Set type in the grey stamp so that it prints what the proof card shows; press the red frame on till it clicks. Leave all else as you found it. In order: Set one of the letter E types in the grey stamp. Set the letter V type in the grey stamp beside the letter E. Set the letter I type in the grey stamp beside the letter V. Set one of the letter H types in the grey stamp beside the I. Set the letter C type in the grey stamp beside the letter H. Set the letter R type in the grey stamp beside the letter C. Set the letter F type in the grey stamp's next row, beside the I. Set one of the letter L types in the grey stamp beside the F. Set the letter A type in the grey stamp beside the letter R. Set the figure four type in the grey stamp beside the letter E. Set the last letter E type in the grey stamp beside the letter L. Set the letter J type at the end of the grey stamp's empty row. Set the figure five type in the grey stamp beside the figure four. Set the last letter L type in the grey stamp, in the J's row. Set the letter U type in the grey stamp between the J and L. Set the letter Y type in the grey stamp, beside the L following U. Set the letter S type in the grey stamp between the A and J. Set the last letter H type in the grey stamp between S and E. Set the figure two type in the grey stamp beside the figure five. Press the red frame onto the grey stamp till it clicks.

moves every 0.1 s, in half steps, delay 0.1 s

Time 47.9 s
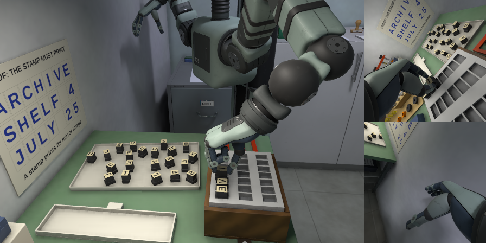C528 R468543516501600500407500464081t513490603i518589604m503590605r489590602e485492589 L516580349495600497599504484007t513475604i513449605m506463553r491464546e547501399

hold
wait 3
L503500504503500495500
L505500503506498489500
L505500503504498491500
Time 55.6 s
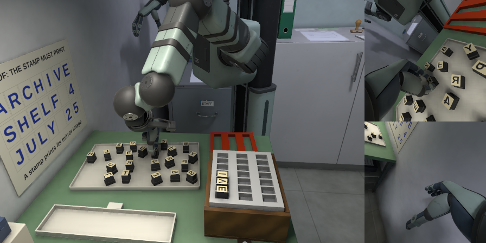C528 R467544516501600500407500464081t513490603i518589604m503590605r489590602e485492589 L478599398499600500488500401007t513475604i513448605m505464561r491466554e506510409

L502496502m500500497r500500498
L502488502r500500498
L504474499500498500500t501491498m500500497r500500498
L506448497500488500500
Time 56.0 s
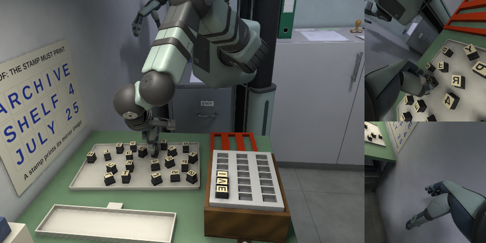C528 R467544516501600500407501464081t513490603i518589604m503590605r489590602e485492589 L478599398500600500488500401006t512474604i513448605m506464557r491466551e506510409

L509426494500476500500m500500498r500499498
L516414489500458500500
L521416484500444500500m500499498r500499498
L523436482500434500500
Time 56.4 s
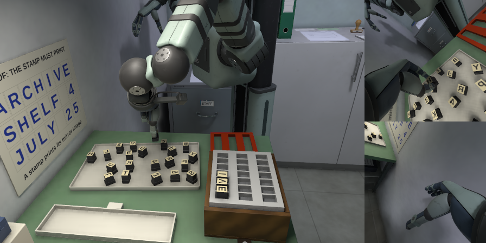C528 R467544516501600500407501464081t513490603i518589604m503590605r489590602e485492589 L480582395500600500511500401006t513474604i513447605m506463554r491465549e517502408

L523460480500428500500
L520480478500426500500r500499499
L520492478500426500500
L522498478500426502500e520472533
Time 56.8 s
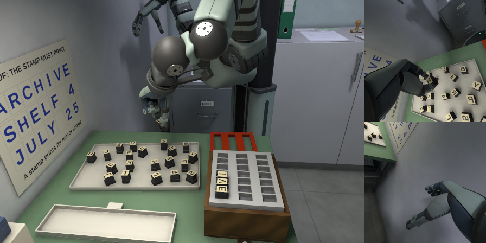C528 R468543516501600500407500464081t513490603i518589604m503590605r489590602e485492589 L484575391500600500555500416006t513474604i513447605m506463553r491465548e530492412

L524498477500426502500e495476542
L523498480500426500500e472482548
L521498480500426500500e456490551
L520498478500426500500e458492548
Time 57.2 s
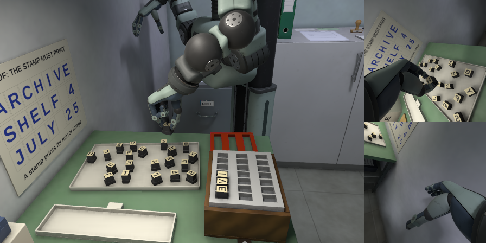C528 R468543515501600500407500464081t513490603i518589604m503590605r489590602e485492589 L489575386500600500593500464006t513474604i513447605m506463553r491464547e530487420

L520498478500426502500e484486546
L522498478500426502500e498484545
L525498479500428500500
L525498479500428500500
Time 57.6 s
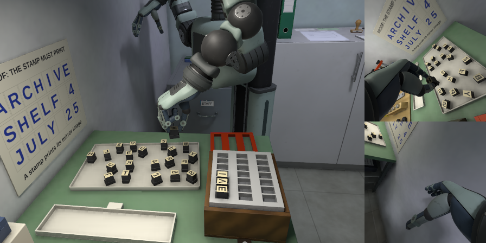C528 R467544516501600500407501464081t513490603i518589604m503590605r489590602e485492589 L494575380500600500598500519006t513474604i513447605m506463553r491464547e526485430

L520500478500426500500
R500500502 L520500478500426500500
L520500478500426500500
L523500480500426500500
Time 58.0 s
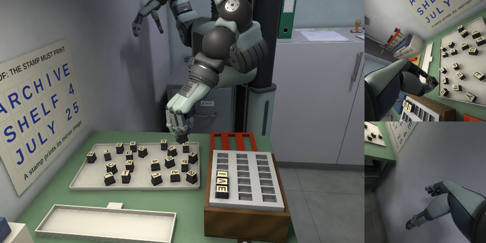C528 R467544516501600500407501464081t513490603i518589604m503590605r489590602e485492589 L498575375500600500574500567006t513474604i513447605m506463553r491464547e520484441

L523500480500426500500
L522498478500426502500
L522500478500426502500
L522500476500424500500e475516519
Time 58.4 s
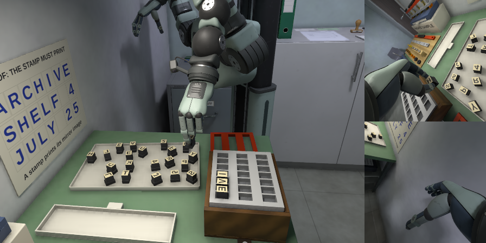C528 R467544516501600500407500464081t513490603i518589604m503590605r489590602e485492589 L503575371500600500528500596006t513474604i513447605m506463553r491464547e509489452

L522500476500424500500e489508504
L524498477500426502500e490508492
L524500477500426502500e486510480
L522500476500424500500
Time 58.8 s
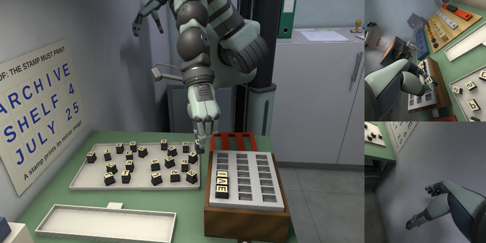C528 R467544516501600500407500464081t513490603i518589604m503590605r489590602e485492589 L508575366500600500473500596006t513474604i513447605m506463553r491464547e505492454

L522500476500426500500
L522500478500426500500
L524498477500426502500
L524498477500426500500
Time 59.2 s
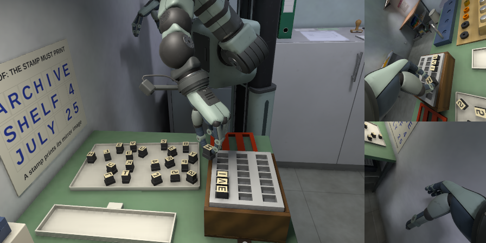C528 R467544516501600500407501464081t513490603i518589604m503590605r489590602e485492589 L512575360500600500426500567006t513474604i513447605m506463553r491464547e501495446

L524500477500428500500
L519502482500438500500
L516504487500452500500
L511514492500470500500
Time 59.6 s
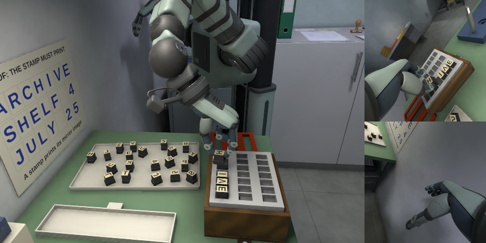C528 R467544516501600500407500464081t513490603i518589604m503590605r489590602e485492589 L516575356500600499404500528006t513474604i513447605m506463553r491464547e501498433

L508522497500484502500
L504520499
L502512502500498500500
L500506502
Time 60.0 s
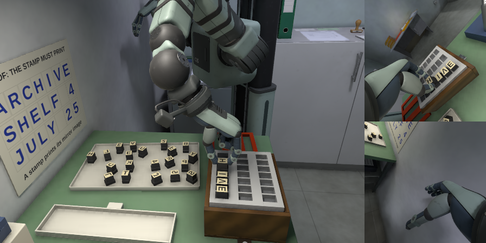C528 R467544516501600500407500464081t513490603i518589604m503590605r489590602e485492589 L518579355500600500401500513006t513474604i513447605m506463553r491464547e501500427

hold
hold
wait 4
L502500502500500502500
L504502501502500502500
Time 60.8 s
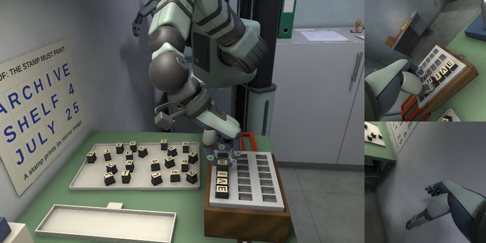C528 R467544516501600500407500464081t513490603i518589604m503590605r489590602e485492589 L517580355500600500401500513006t513474604i513447605m506463553r491464547e501501427

L504506501
L502508502
L500508502
L500506502
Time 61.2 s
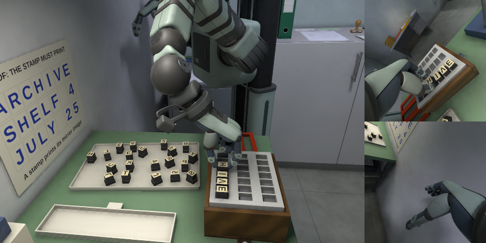C528 R467544516501600500407500464081t513490603i518589604m503590605r489590602e485492589 L518582355499600501401499513006t513474604i513447605m506463553r491464547e501501426

hold
hold
hold
L502506502t502484494i502515495
L502510502t503475489i504523490
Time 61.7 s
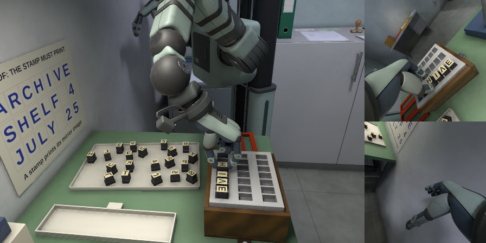C528 R467544516501600500407500464081t513490603i518589604m503590605r489590602e485492589 L518582355499600501401499513006t513474604i513447605m506463553r491464547e501501426

L502512500i505524490
L502516500i504524489
L502520500
L502522500t504477490i505525489
